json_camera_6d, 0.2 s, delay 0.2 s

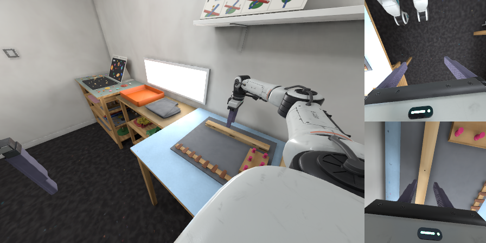R 306 8 770, 0 82 57, -63 44 -64, 56. L -331 168 220, 0 82 57, -71 41 -58, 128. Base. Head -45 35. Camera 1352, 0 -82 -57
{"right": {"position": [0.306, 0.008, 0.770], "rotation": [0.775, 0.366, -0.515, -0.632, 0.443, -0.636], "gripper": 0.056}, "left": {"position": [-0.331, 0.168, 0.220], "rotation": [0.706, 0.408, -0.578, -0.708, 0.405, -0.579], "gripper": 0.128}, "base": [0.000, 0.000, 0.000], "head": [-0.784, 0.611]}

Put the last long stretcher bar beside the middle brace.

{"right": {"position": [0.304, 0.009, 0.774], "rotation": [0.769, 0.370, -0.521, -0.639, 0.439, -0.631], "gripper": 0.056}, "left": {"position": [-0.331, 0.168, 0.220], "rotation": [0.706, 0.408, -0.579, -0.708, 0.405, -0.579], "gripper": 0.128}, "base": [0.000, 0.000, 0.001], "head": [-0.783, 0.611]}
